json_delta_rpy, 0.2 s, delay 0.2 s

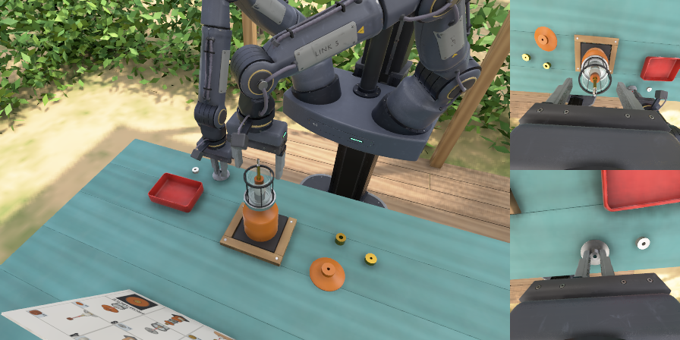R 438 -270 25, 0 0 -100, 22 -98 0, 17. L 532 -45 250, 0 0 -100, 21 -98 0, 84. Base. Camera 894 230 710, -55 -43 -72, -59 81 -4

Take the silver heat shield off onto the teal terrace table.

{"right": {"position": {"x": 0.0, "y": -0.1, "z": -1.7}, "grip": 0.12}, "left": {"position": {"x": -0.3, "y": 0.9, "z": -5.7}}}
